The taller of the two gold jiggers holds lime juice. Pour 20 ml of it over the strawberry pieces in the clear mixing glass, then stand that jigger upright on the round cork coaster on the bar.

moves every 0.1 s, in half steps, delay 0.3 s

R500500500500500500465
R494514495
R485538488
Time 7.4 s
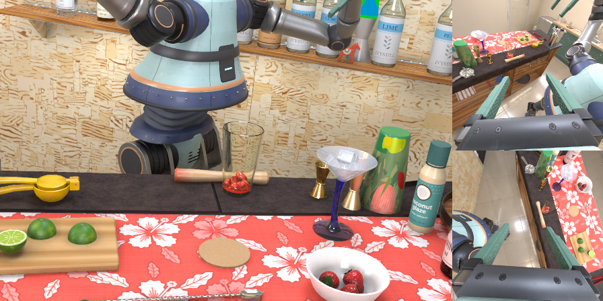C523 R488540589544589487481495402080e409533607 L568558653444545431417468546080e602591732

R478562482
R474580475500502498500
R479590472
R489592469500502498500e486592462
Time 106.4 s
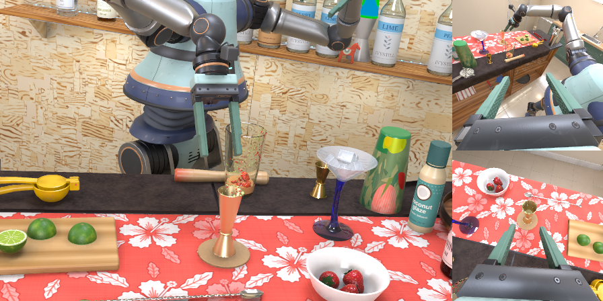C523 R509603495519580443405500469052e444543573 L568558653444545431417468546080e602591732

hold
hold
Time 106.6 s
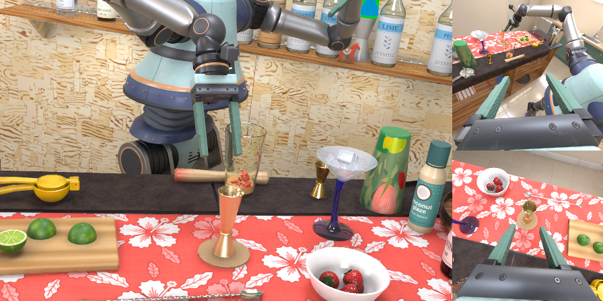C523 R509603495519580443405500469052e444543573 L568558653444545431417468546080e602591732

hold
hold
hold
hold
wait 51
done
